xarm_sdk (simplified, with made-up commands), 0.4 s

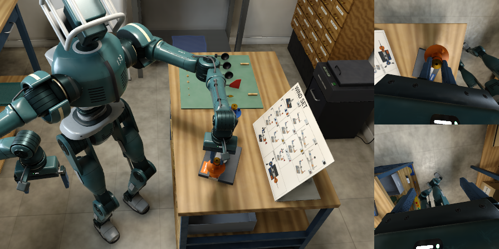R 257 -386 265, 0 -1 -100, -62 -78 1, 110. L 575 90 213, 0 -1 -100, -85 -53 0, 24. Base. Camera 931 -548 1182, -42 53 -74, 76 65 4
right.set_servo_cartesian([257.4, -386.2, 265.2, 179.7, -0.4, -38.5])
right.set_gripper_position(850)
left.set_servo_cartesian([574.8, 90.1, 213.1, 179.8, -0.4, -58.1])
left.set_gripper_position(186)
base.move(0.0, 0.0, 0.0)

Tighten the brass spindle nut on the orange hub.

right.set_servo_cartesian([257.4, -386.4, 264.8, 179.7, -0.4, -38.5])
left.set_servo_cartesian([575.4, 89.4, 214.1, 180.6, -0.4, -107.9])
left.set_gripper_position(0)
base.move(0.0, 0.1, 0.0)
